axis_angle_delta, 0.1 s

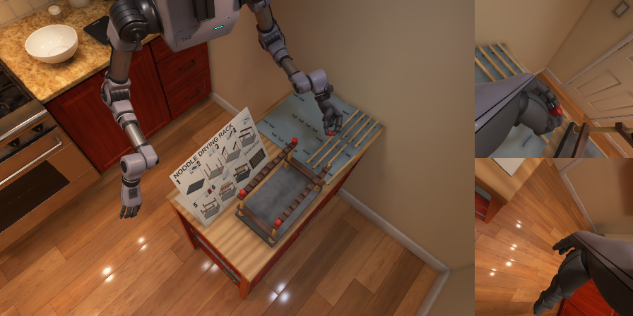R 299 -495 46, -40 -46 -79, 91 -8 -41, 96, tips 15 -12 123, 26 105 124, 5 106 125, -16 106 122, -40 102 103. L 482 355 184, 66 -59 -47, -40 -80 44, 15, tips 14 -32 124, 22 -62 125, 5 -61 125, -12 -42 56, -28 -39 51. Base. Camera 933 -335 1204, -44 25 -86, 48 88 0

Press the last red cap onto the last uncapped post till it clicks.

right position: 0.0 0.0 0.0
left position: 2.0 -1.7 1.5; rotation: -0.10 -0.71 -0.70 9.3; gripper: 0.0; thumb: 0.4 -2.9 -1.2; index: -0.1 1.6 -0.6; middle: 0.0 1.5 -0.7; ring: 0.0 0.0 0.0; little: 0.0 0.0 0.0
base: 0.0 0.0 0.0
